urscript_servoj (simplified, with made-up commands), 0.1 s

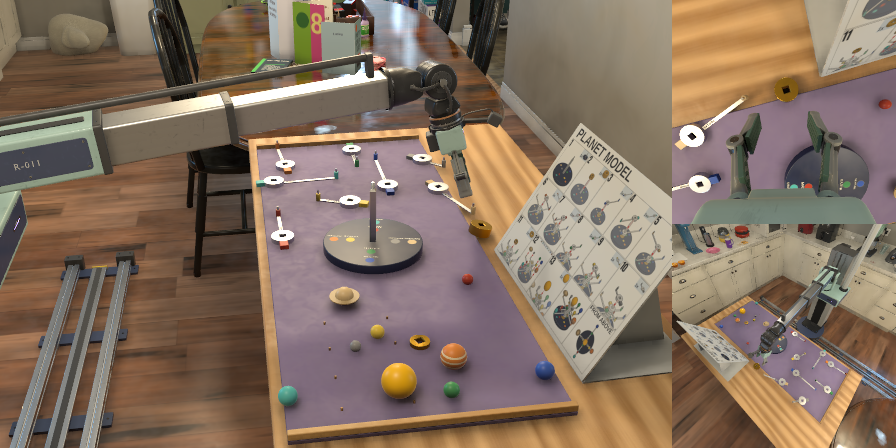R joints -7 95 211 277 -9 -80 20, 1051 85 110, 27 -12 -95, -23 -97 6, 60. Torso joints 612. Camera 594 -1371 819, 12 88 -47, 99 -14 -2
servoj([-0.1206, 1.6497, 0.211, 0.277, -0.1601, -1.3882, 0.3522])
rq_move(96)
set_torso([0.612])

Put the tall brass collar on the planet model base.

servoj([-0.1114, 1.5990, 0.219, 0.284, -0.2145, -1.2829, 0.4065])
